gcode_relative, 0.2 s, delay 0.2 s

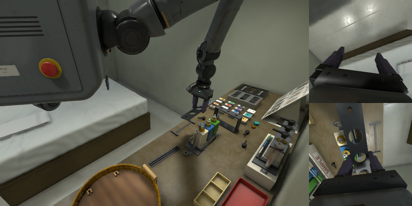R 172 -571 999, 1 0 -100, 84 55 0, 48. L 505 -1 1004, 0 0 -100, 0 100 0, 94. Base. Camera -453 -250 1423, 85 -11 -51, -13 -99 -1

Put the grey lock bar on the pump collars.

T1 G91 G1 X-19.6 Y-16.6 Z-9.9 A0.0 B0.0 C0.3 S38.0
